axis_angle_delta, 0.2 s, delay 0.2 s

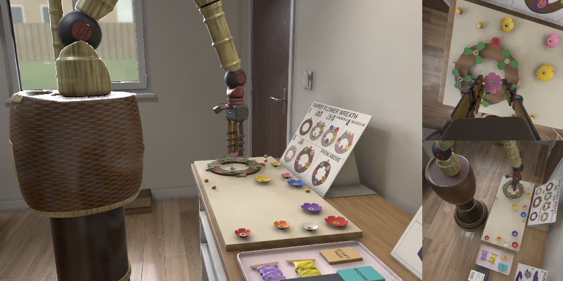R 577 4 101, 1 -1 -100, 5 -100 1, 46. Base. Camera -34 -1180 445, 38 90 -22, 92 -39 -2

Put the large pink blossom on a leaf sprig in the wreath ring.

position: -0.6 8.9 -0.3; rotation: 0.58 0.20 0.79 0.7; gripper: 4.6
base: 0.0 0.0 0.0
